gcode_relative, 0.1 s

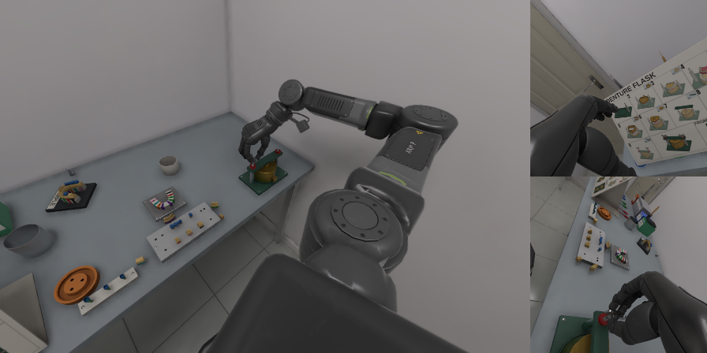R 333 -500 895, 7 -1 -100, 61 79 3, 10, tips 15 34 125, 24 58 125, 6 59 125, -10 42 59, -21 40 54. L 396 361 1065, 34 0 -94, -94 0 -34, 96, tips 15 12 123, 21 -106 124, 4 -106 125, -13 -107 122, -28 -104 102. Base. Head -60 43. Camera 81 -73 1318, 30 -63 -71, -86 -50 9

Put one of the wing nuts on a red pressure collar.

T1 G91 G1 X0.0 Y0.0 Z0.0 A0.0 B0.0 C0.0 S0.0
